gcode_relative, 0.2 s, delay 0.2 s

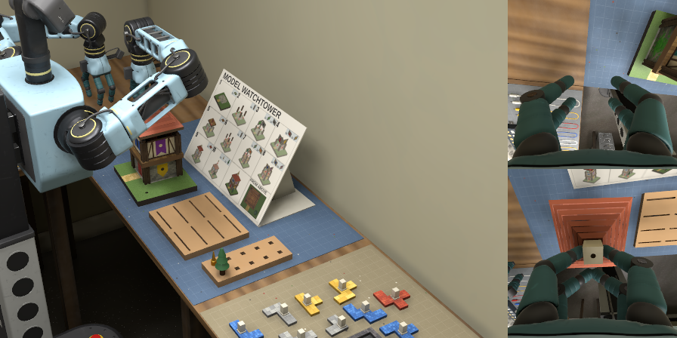R 369 94 245, -1 0 -100, -12 -99 1, 17, tips 18 -16 130, 19 17 130, -19 4 126, -19 -5 126. L 329 320 190, 0 0 -100, 5 -100 0, 50, tips 19 33 131, 19 -33 131, -19 -33 131, -19 33 131. Base. Camera -499 -1705 1305, 48 69 -54, 83 -57 0

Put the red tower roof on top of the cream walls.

T1 G91 G1 X0.0 Y0.0 Z0.0 A0.0 B0.0 C0.0 S2.2
T1 M100 (thumb) 0.8 -1.1 1.0
T1 M100 (index) -1.0 0.0 0.0
T2 G91 G1 X0.0 Y0.0 Z0.0 A0.0 B0.0 C0.0 S50.0
